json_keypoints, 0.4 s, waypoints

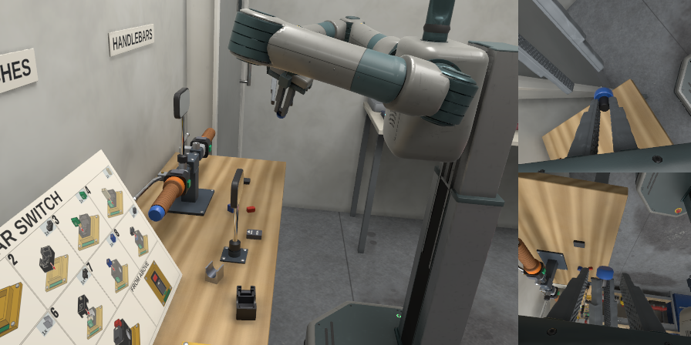R 445 -220 217, -1 71 -70, -100 -2 0, 49. L 443 -159 201, 17 -45 -88, -87 35 -35, 15. Base. Camera 387 1213 553, 8 -92 -39, -99 -11 6
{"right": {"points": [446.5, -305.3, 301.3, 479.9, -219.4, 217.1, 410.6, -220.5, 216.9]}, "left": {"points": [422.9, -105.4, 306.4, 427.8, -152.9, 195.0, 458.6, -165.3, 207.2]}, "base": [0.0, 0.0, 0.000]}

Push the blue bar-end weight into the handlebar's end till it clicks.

{"right": {"points": [443.0, -267.9, 262.4, 476.6, -182.0, 178.1, 407.3, -182.4, 178.6]}, "left": {"points": [423.0, -105.1, 306.4, 434.6, -155.3, 197.6, 452.0, -162.3, 204.5]}}
